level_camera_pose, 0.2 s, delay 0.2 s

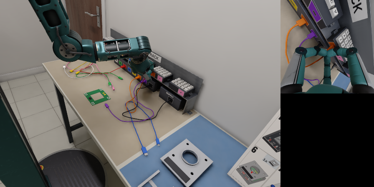R 89 448 757, 51 75 41, 84 -35 -42, 1, tips 0 -9 136, 6 3 135, -9 5 137. Base. Camera 554, 6 60 80, 100 -9 0
R522612439551575541584465458001t500500500i500500500m500500500 B500500500

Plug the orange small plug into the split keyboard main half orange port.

R522612439551575541584465458000t500509494i491495493m510494492
